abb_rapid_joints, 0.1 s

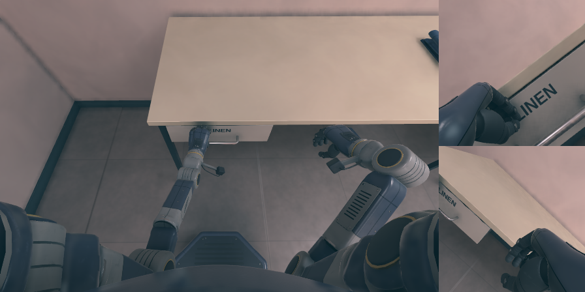R joints 43 -1 -5 119 33 -84 -41, 405 -311 902, 17 3 -98, 97 18 17, 18, tips 15 30 124, 21 63 125, 4 63 125, -13 64 122, -28 65 109. L joints 105 -12 -110 56 -10 21 -3, 566 50 737, 70 -12 -71, -70 12 -71, 0, tips 15 -43 123, 22 -53 126, 4 -50 125, -13 -50 122, -28 -53 109. Torso joints 606. Base. Head 0 60. Camera 98 -1 1450, 50 0 -87, 0 -100 0
T_ROB_R: MoveAbsJ [42.7,-0.8,-4.6,119.3,33.3,-84.1,-41.5], vmax, fine, tool0;
T_ROB_R: g_MoveTo 18.2;
T_ROB_R: Set_thumb [14.8,30.2,124.3];
T_ROB_R: Set_index [20.9,63.2,125.4];
T_ROB_R: Set_middle [3.9,63.5,125.2];
T_ROB_R: Set_ring [-12.6,63.8,121.7];
T_ROB_R: Set_little [-27.7,65.3,109.3];
T_ROB_L: MoveAbsJ [105.4,-11.9,-109.7,56.4,-9.6,21.1,-2.9], vmax, fine, tool0;
T_ROB_L: g_MoveTo 0.0;
T_ROB_L: Set_thumb [15.0,-43.3,123.4];
T_ROB_L: Set_index [21.5,-53.1,125.8];
T_ROB_L: Set_middle [4.5,-49.7,124.8];
T_ROB_L: Set_ring [-12.6,-50.4,121.7];
T_ROB_L: Set_little [-27.6,-53.0,109.0];
Set_torso [605.9];
Set_base [0.0,0.0,0.0];
Set_head [0.1,60.1];

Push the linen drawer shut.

T_ROB_R: MoveAbsJ [42.6,-0.8,-4.7,119.1,33.2,-84.0,-41.5], vmax, fine, tool0;
T_ROB_R: g_MoveTo 18.5;
T_ROB_R: Set_thumb [14.6,29.5,124.6];
T_ROB_R: Set_index [21.1,63.9,125.0];
T_ROB_R: Set_middle [3.9,62.7,125.4];
T_ROB_R: Set_ring [-12.6,63.9,121.7];
T_ROB_R: Set_little [-27.9,64.9,109.4];
T_ROB_L: MoveAbsJ [106.6,-13.2,-108.9,55.7,-14.2,21.3,-0.1], vmax, fine, tool0;
T_ROB_L: Set_thumb [14.8,-46.1,122.5];
T_ROB_L: Set_index [21.2,-51.1,124.8];
T_ROB_L: Set_middle [4.5,-50.0,124.9];
T_ROB_L: Set_ring [-12.6,-50.6,121.8];
T_ROB_L: Set_little [-27.6,-52.9,109.0];
